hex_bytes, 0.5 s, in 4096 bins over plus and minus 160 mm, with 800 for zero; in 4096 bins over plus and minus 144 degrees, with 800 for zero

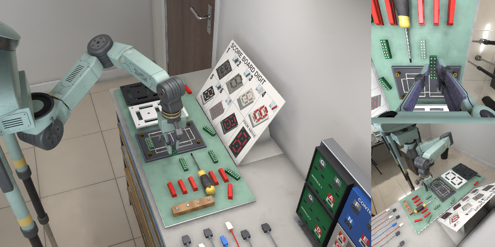R -43 1018 1007, 0 100 0, -94 0 -33, 15. Base. Camera 1115, 0 67 74, 100 0 0

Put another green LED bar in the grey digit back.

37D702909800800800EB5800800800
